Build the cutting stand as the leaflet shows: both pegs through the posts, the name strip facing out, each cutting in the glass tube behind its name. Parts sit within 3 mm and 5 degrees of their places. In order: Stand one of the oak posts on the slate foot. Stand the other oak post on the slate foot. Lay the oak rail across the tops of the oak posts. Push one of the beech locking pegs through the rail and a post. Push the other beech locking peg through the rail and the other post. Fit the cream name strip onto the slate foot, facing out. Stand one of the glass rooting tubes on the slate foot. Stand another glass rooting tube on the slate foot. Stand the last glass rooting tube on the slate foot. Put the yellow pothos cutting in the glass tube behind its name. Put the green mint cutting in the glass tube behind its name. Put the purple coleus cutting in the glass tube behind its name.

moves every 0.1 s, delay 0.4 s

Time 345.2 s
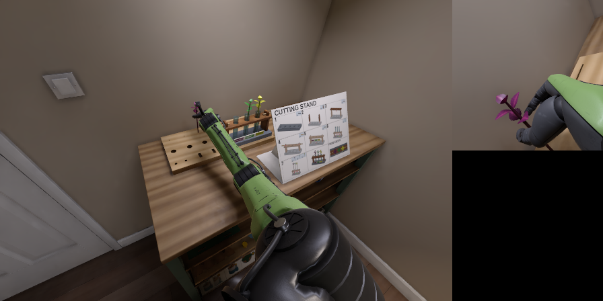C540 R463599443426538556562506578014t515526625i515567626m507544574r490540566e519601335 E451540

R500499500t500505500i501493500
Rt500505500i501493499
Rt500505500
Rt500503499
Rt501505498i501494498m500500498r500500498
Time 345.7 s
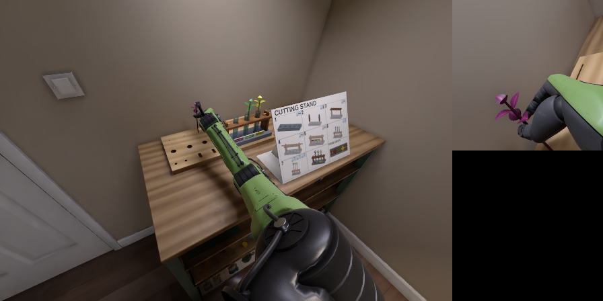C540 R463599443426538556562506578001t515535625i516557626m507544574r490540566e519601335 E451540

Rm500500497r500500497
Rt500507498i501493498
Rt500506498m500500497r500500497
hold
Rm500500497r500501498
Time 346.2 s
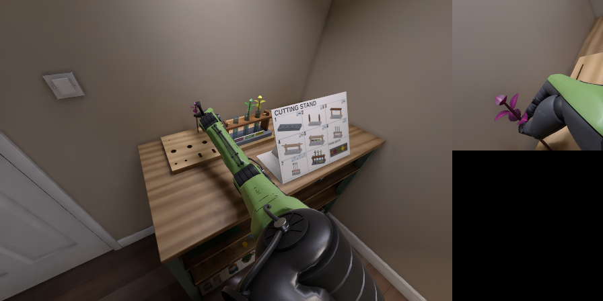C540 R464599443426538556562506578000t515536625i516553626m507544573r490540565e519601335 E451540

R500499500
R500495500
R500490499500501500500
R500486499
R500485500
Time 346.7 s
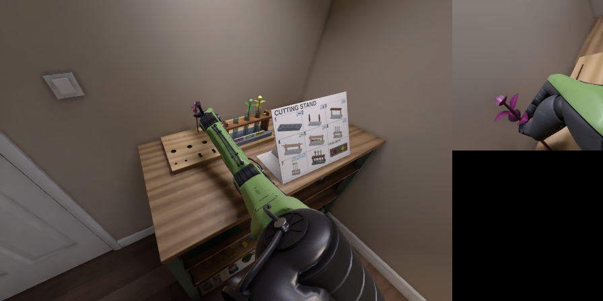C540 R464599443426538556562506578000t515536624i516553626m507544569r490541561e519600335 E451540

R500486501
R500489501500500500500
R500493500
R500497500500500500500
hold
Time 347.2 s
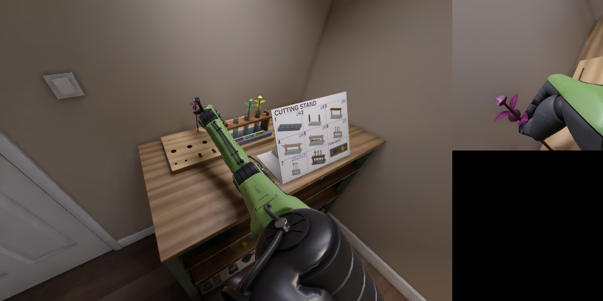C540 R464593443427538557563506577000t515536624i516553626m507544568r490541561e519599337 E451540

hold
R506495497500501500500
R513489495500503501500
R523481491500506502500
R530474487499508502500
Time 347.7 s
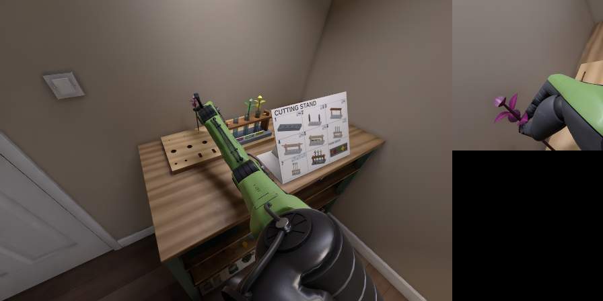C540 R464591444427538558564506577000t515536624i516553626m507544568r490541561e518598337 E451540

R536466482498511501500
R540460479498513500500
R543457478498515500500
R544458478499515500500
R544460477501515500500t502507498
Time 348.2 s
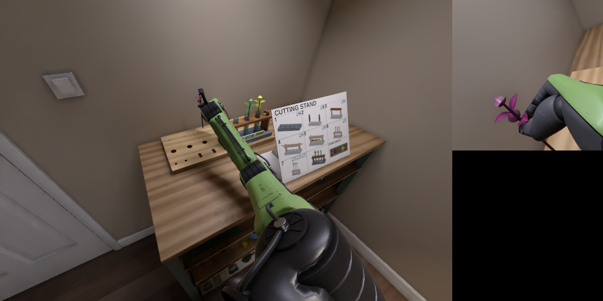C540 R474582439433536564571508570000t515536624i516553626m507544568r490541561e529597338 E451540

R544463477502515499500
R541471478502514499500
R536481481502512498500
R526494488500509498500
R517504495499506498500
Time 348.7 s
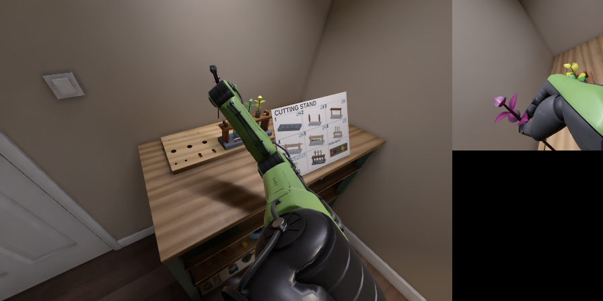C540 R498560428452537580587508549000t515536624i516553626m507544568r490541561e543588340 E451540

R508505498499503499500
hold
hold
R500500500500500500500
hold
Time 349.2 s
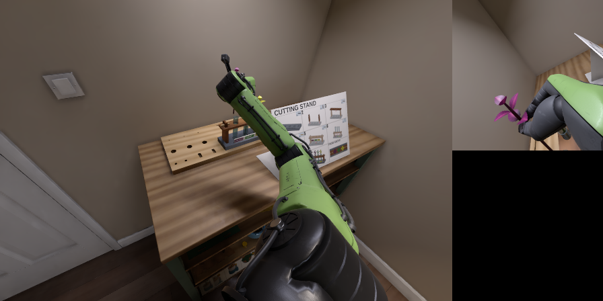C540 R512555422467537587594505533000t516536624i516553626m507544568r490541561e552583340 E451540

R500501500500500498500
R500503499500499497500
R499508499
R499513499501499499500
R500520500
R500527500
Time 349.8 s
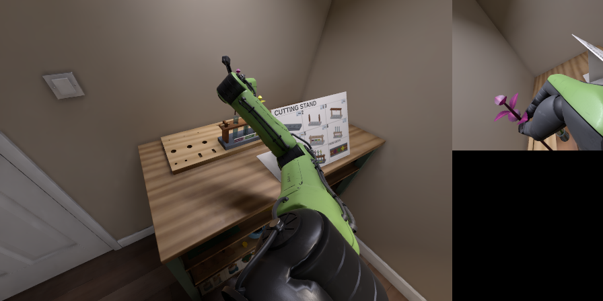C540 R513556421468538587594504533000t516536624i516553626m507544568r490541561e553583339 E451540

R500529500
R500529499499499500500
R499529500499498500500
R499529500500497500500
R500528500500497500500
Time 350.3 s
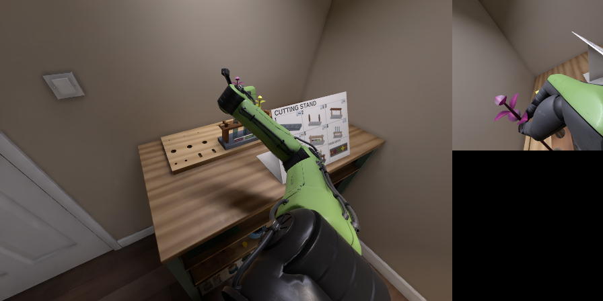C540 R513566421467537587594502534000t516536624i516553626m507544568r490541561e559585336 E451540

R500527500500497500500
R500521500499497500500
R499515500499497500500
R499511500500498500500
R500508500500498500500
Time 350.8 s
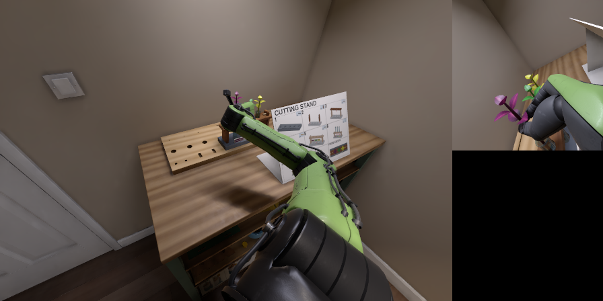C540 R513581421464537585592502538000t516536624i516553626m507544568r490541561e565585332 E451540

R500504500
hold
hold
hold
Rt500505499i500496499
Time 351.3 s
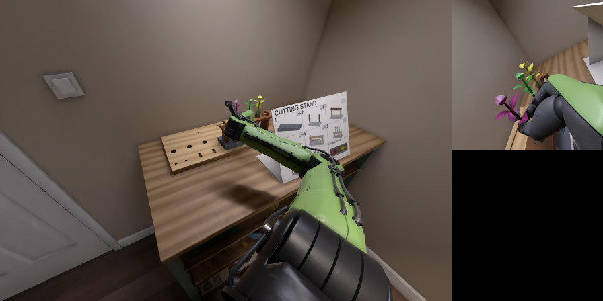C540 R513588421461537584591502542000t516536624i516553626m507544568r490541561e568585331 E451540

Rt500502500i500499500
Rt500499500i500501500
Rt500497500i500502500
Rt501497500i500503500
hold
Ri499505500
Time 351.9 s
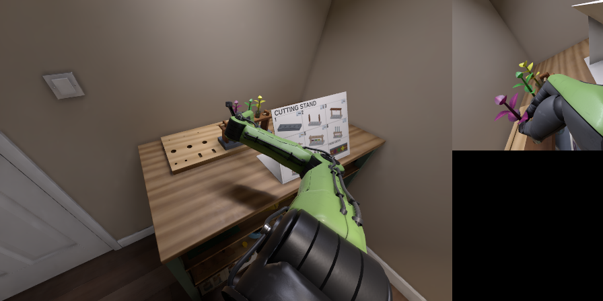C540 R513588421461538584591502542000t515536625i516554626m507544568r490541561e568585331 E451540

Ri499505500
Ri499504500
hold
hold
Ri500505500
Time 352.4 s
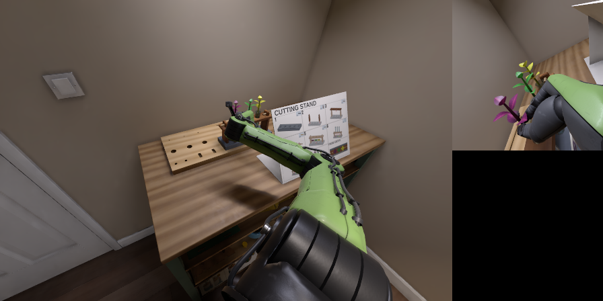C540 R513588421461538584591502542001t516533625i517552626m507544568r490541561e568585331 E451540

hold
hold
Ri499504500
Ri499504500
Ri499504500
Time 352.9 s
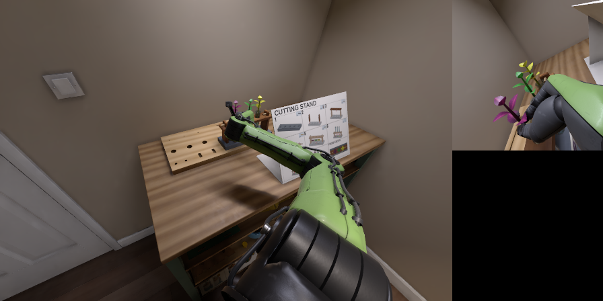C540 R513588421461538584591502542001t516533625i517552626m507544568r490541561e568585331 E451540

hold
hold
hold
hold
hold
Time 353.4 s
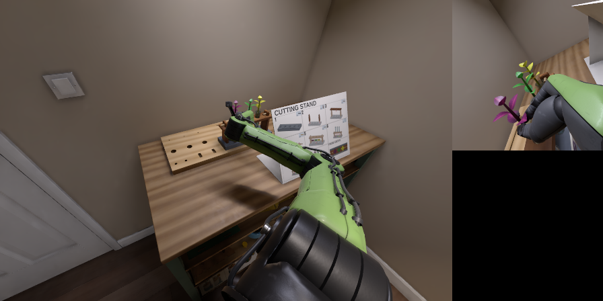C540 R513588421461538584591502542001t516533625i516552626m507544568r490541561e568585331 E451540

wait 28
Rt500499499i500505500
Rt499495499i498513500m500500503r500500502
Rm500500504r500499504
Rt499497500m500500505r500499504
Rt500501500i500503499m499500502
Rm499500502r500500502
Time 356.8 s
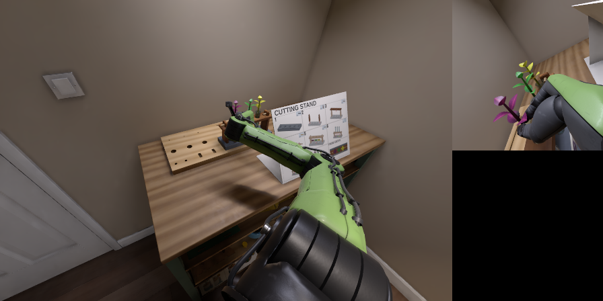C540 R513588421461538584591502542003t516531624i516555627m507544569r490541561e568585331 E451540

hold
hold
hold
R500500499
R503500494501501500500
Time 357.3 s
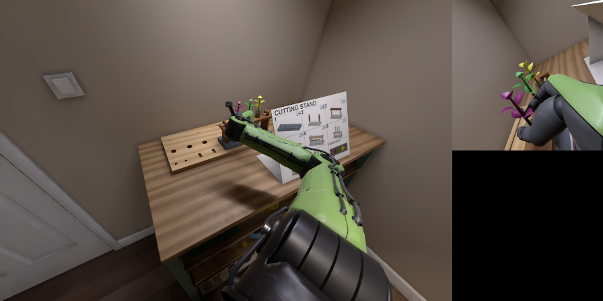C540 R513588421461538584591502542009t515530624i516563625m506544574r490540566e568585331 E451540

R505500489502502499500
R506500485502502499500
R506500483502502498500t500495500i500505500
R506500481502503498500t500486500i500514500
R505502479502503498500t500479500i500522500
R498507473500500497500t500474500i500526500
